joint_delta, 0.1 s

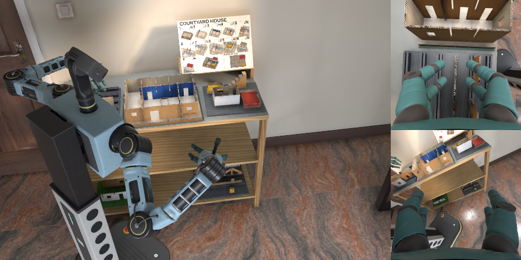R joints -44 36 81 127 -59 93 -116, 282 -395 271, 57 62 -54, 55 -78 -32, 112, tips 19 -66 131, 19 66 131, -19 66 131, -19 -66 131. L joints 86 114 -88 117 -73 66 -129, 367 452 163, 36 -27 -89, -61 -79 0, 36, tips 19 26 131, 19 -26 131, -19 -26 131, -19 26 131. Torso joints 678. Base. Camera -486 -1118 1307, 53 54 -65, 69 -72 -4

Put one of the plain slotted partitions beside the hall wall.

Ri500500500m500500500 L500502498483516518462501i500500500m500500500r500501500 B500500500
